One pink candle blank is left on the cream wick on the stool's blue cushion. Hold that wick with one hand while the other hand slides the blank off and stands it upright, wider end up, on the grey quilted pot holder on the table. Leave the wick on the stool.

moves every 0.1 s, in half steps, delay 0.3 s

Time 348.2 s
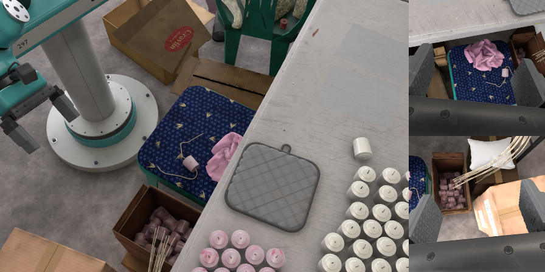C560 R425651337559562447457469415094 L506644436556555437425501434094

hold
R504506502502498502500 L497508492
R508516505502494506500 L493520483502502502500
R517534509507488511500 L485540467504504504500
R525548514511480515496 L480558451506506503496
R534566517513474517500 L475574440506506503500
R536576521516470519500 L473582436506506503500
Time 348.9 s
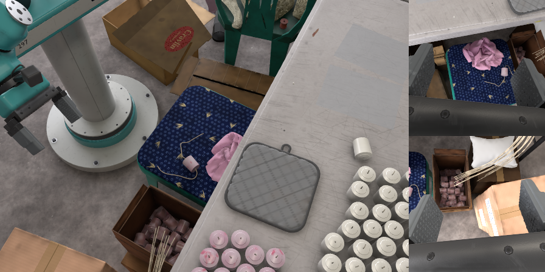C560 R426653337558564450460469414094 L505647433555556438424501435094

R538582521518466521500 L473590434506506503500
R536582521516462519497 L473596434506506503496
R530568518513466513500 L476584446504504504500
R519550512509474509500 L483560461502502502500
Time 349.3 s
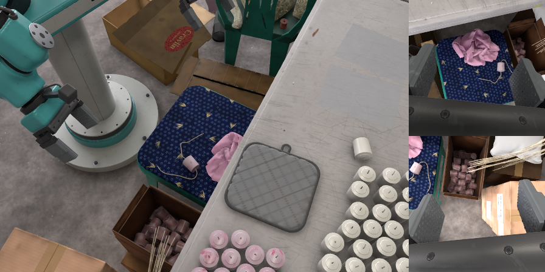C560 R435671342556578473487476404090 L499666418550561438421502438090

R515538511506478505500 L488546471502502502500
R515536509508480503500 L488546473
R517544511508478503500 L487554469
R523566514512470505497 L482576457502502500500
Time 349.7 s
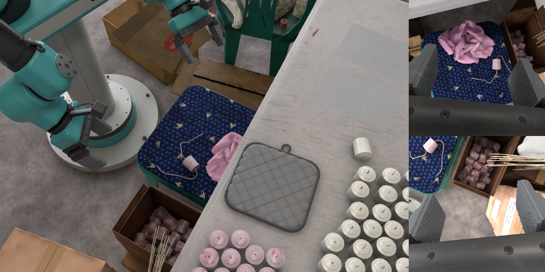C560 R439682345553584489508483402087 L495680409548563439420502440086

R530580518516464505500 L480592449502502500497
R530590518520464500500 L478602448
R528590518522464496497 L480602451498498500500
R528592518523466492500 L480602451
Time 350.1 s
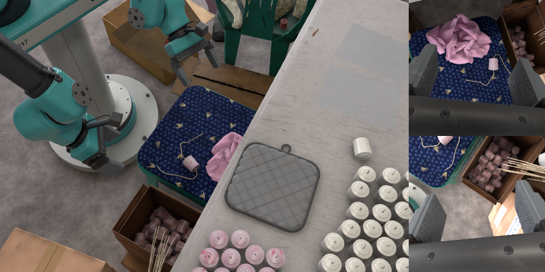C560 R445697348550586511532493405084 L491697399547564439419503441083

R528594518523468488500 L482604453498498498496
R525592516521470484500 L482604455496496496500
R523592514520472480496 L482606457494494497500
R523590514520474474500 L483606459492494497500
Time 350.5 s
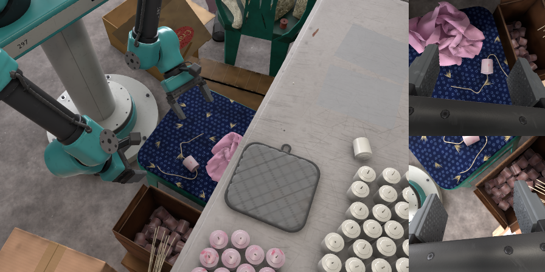C560 R450715352548581535553505415081 L487717390547564439420502440079

R521584512518478472500 L487602463492494497497
R517574511514482475500 L489594467492494497500
R515560509510486479500 L490580473492496495500
R510542505507490483500 L493560483494496497500
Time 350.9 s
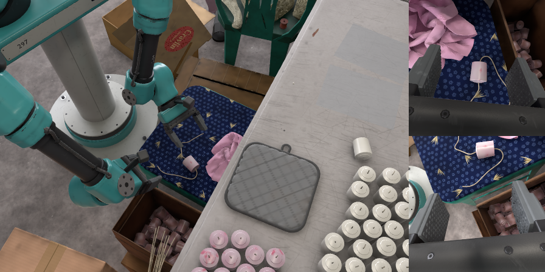C560 R456737356551563558572506431077 L483744380552559438423501436076

R506524502503496490497 L495536490
R502510500502500496497 L500514494498500498500
hold
R500500500500500500500 L500498500500500500500
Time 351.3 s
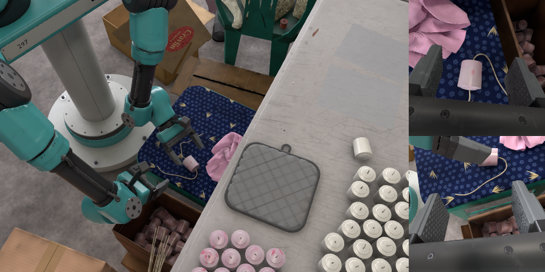C560 R459747357553553566578500437075 L481757375555555437425500434076

hold
L500500500
hold
hold
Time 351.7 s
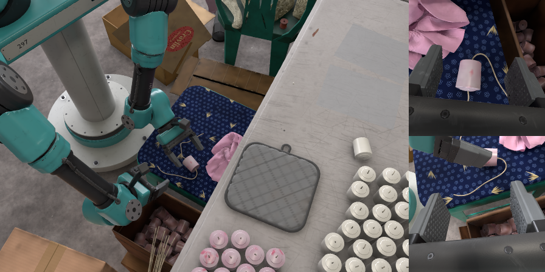C560 R459747357553553566578500437074 L481758375555554437425500434076

L500510500500500500497
L502524500500500500492
L502540502
L502548502
L500546502
L500536500500500500496
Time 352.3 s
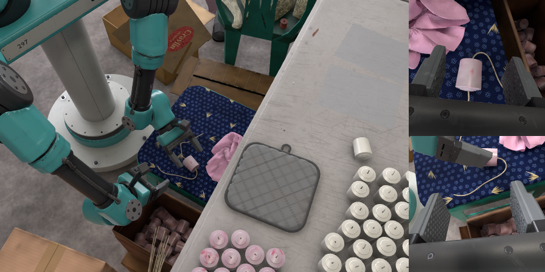C560 R459747357553553566578500437074 L481760375555554437425500434068

L500526500
L500518502500500500470
L502512502
hold
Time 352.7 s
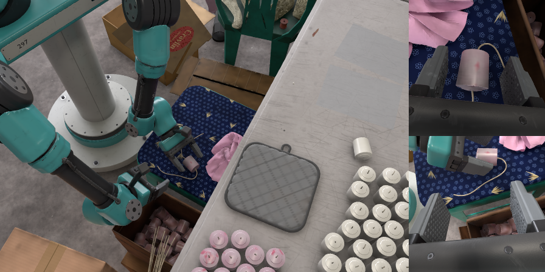C560 R459747357553553566578500437074 L482770375555554437425500434064

L500502500
hold
hold
R502500502 L498484502500506500495
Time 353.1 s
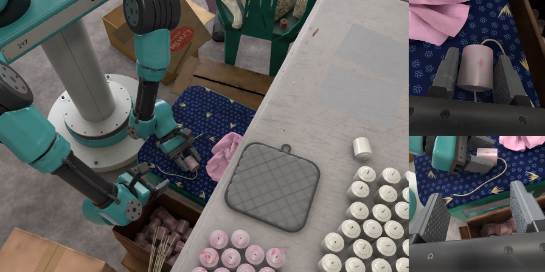C560 R459747357553553566578500437074 L482772375555554437425500434038

R506500505500498500496 L498468504500514500500
R509502511500496500500 L500456506500524500500
R511502515500496500493 L499454508500534500500
R516502519500494500500 L499466510500540500500
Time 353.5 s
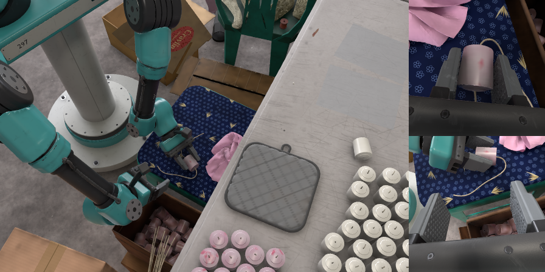C560 R459747357553553566578500438073 L482769376552554434422500438038

R520504520500494500493 L497484512500542500500
R524504524502494500500 L497492514498542502500
R526504528502492498494 L497494514498542502500
R527504530500492498500 L497492514500542500500
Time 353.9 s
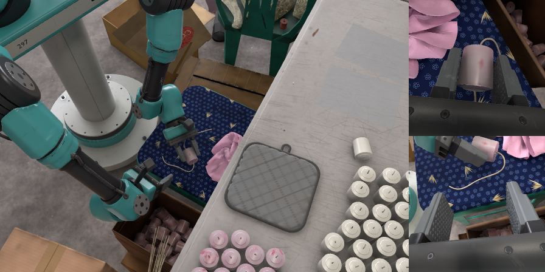C560 R462748361550553568581500441061 L481762378535555424409501459038

R524504528500492500495 L497492516500544500500
R524502526500492500500 L497492516498544500500
R522502522502494500496 L495492516498544502500
R518502519502496500500 L497492516500542502500
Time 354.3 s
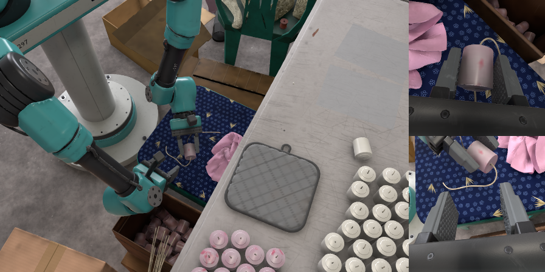C560 R468749368546552572584500446047 L481760381506555417400500493038

R513502517500496500500 L499492516500538500500
R509502511500496500500 L499494514500530500500
R507502507 L499496510500522500500
hold
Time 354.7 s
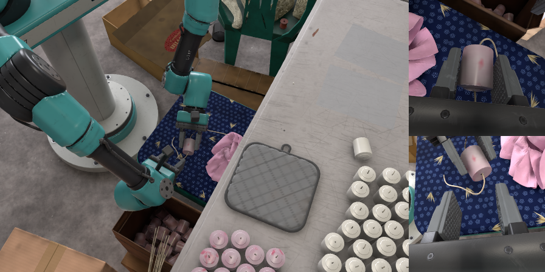C560 R472749372543552574586500449043 L480759384483555418402500521038

hold
hold
hold
hold
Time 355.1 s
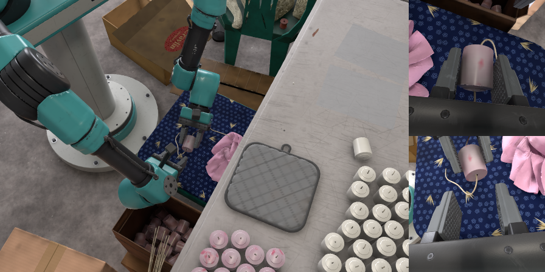C560 R473749373542552574587500450043 L480758386472555421406500533038

hold
R505514508498498500496
R511530515496498502492
R514542521494498502500
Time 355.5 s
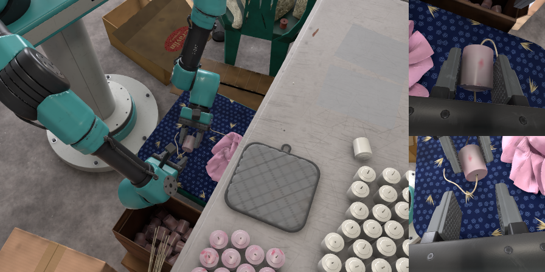C560 R473749373542552574587500450043 L480758386472555421406500533038

R514546523492498503500 L500500500500502500500
R514538521494500504500
R509524515496500502465
R505514508
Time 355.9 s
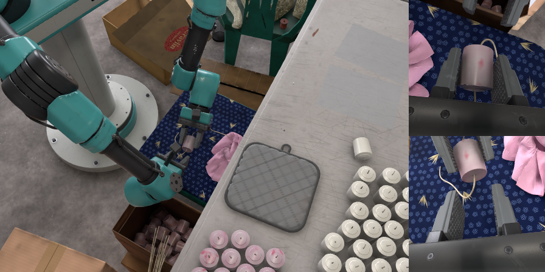C560 R476758377540555573588500452035 L480758386472555421406500534038

R502508502498500500500
hold
hold
hold
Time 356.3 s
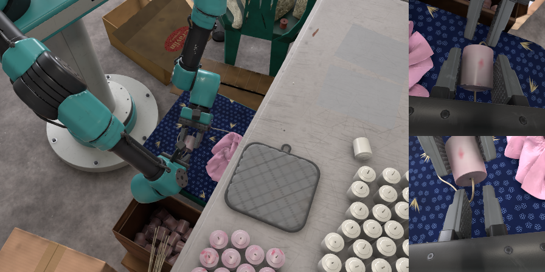C560 R477761379539557572588500452009 L480758386472555421406500534038

hold
hold
hold
L503498512
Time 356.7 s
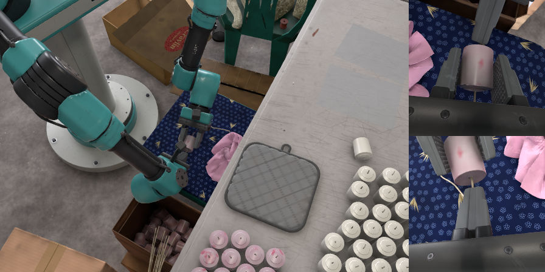C560 R477761379539557572588500452000 L480758386472555421406500534038

L508496525
L516492545
L521490560
L526490570
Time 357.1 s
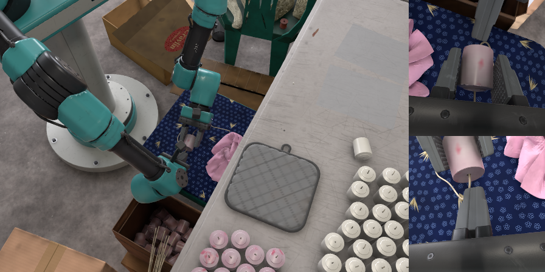C560 R477761379539557572588500452000 L481758389472555421406500534038

L526490576
L527488580
L527488580
L527488580
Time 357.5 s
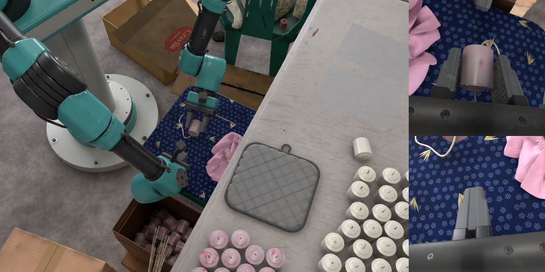C560 R477761379539557572588500452000 L486755404472555421406500534038

L529488582
L527488580
L527488580
L526488574
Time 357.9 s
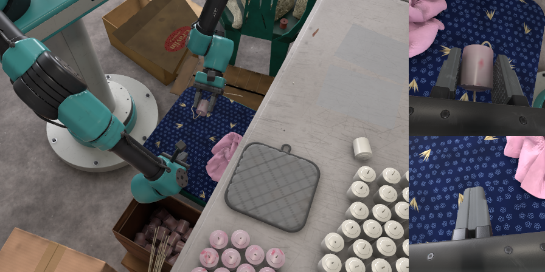C560 R477761379539557572588500452000 L491753420472555421406500534038

L521490564
L516492551
L511496531
L505498516
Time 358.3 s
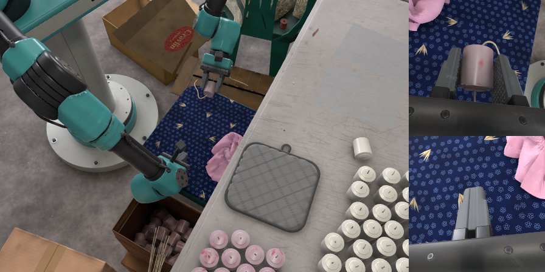C560 R477761379539557572588500452000 L498750438472555421406500534038

hold
hold
hold
hold
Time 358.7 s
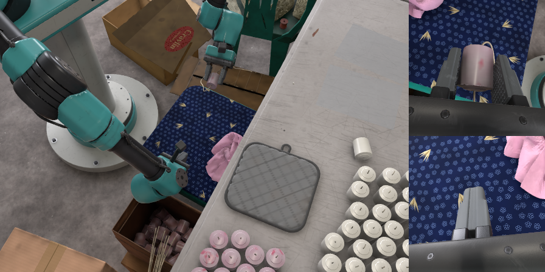C560 R477761379539557572588500452000 L499750442472555421406500534038

hold
hold
hold
R498506502503500508500 L502488498502504496500
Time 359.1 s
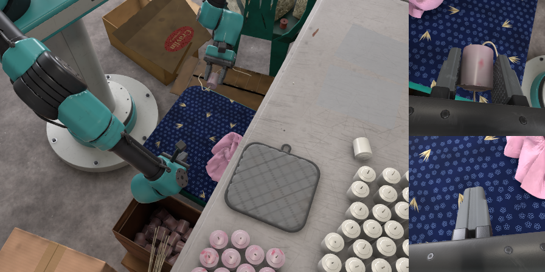C560 R477761379539557572588500452000 L499750442472555421406500534038

R496512502505500516500 L502474494503510490500
R494518502508500521500 L503458488506518479500
R492522505510500527500 L505444482508524471500
R492524505511500531500 L506436475507528467500
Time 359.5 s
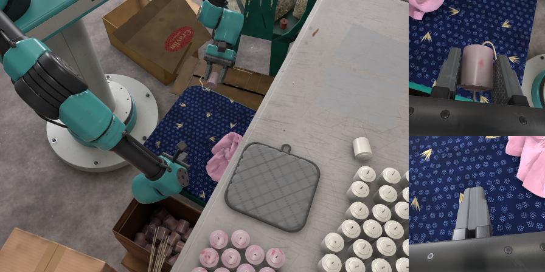C560 R477762379537558573588504452000 L499748442471556422407502536038

R492524505511500531500 L510434469509532465500
R494520502508500525500 L511434463509534463500
R496514502505500518533 L513432459509534463500
R498506502503500508500 L512436455507532463500
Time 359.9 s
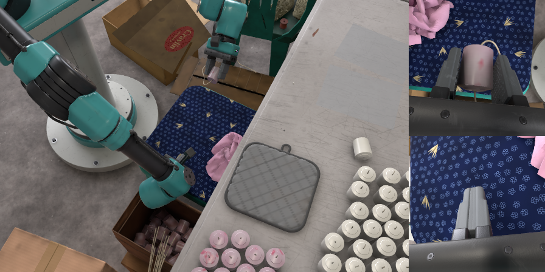C560 R475767380525559577584526453000 L501735437471566431418520553038

L514438451507534463500
L516440447507534463500
R500498498500500500522 L517442442507534463500
R495492488498502496500 L519446438507532463500
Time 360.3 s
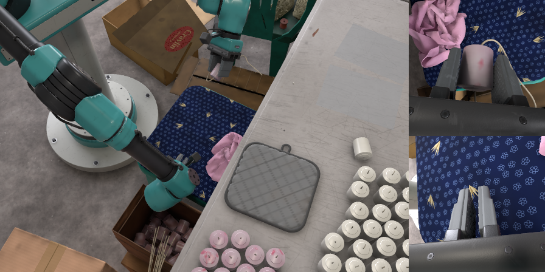C560 R475769380518558579581537454017 L504719427477579443446538575038

R490482477497504492517 L521446434507532463500
R481468465495506488500 L522446428507534463500
R475456460493508483506 L522448426509534463500
R471444462490512477500 L526450420509532463500
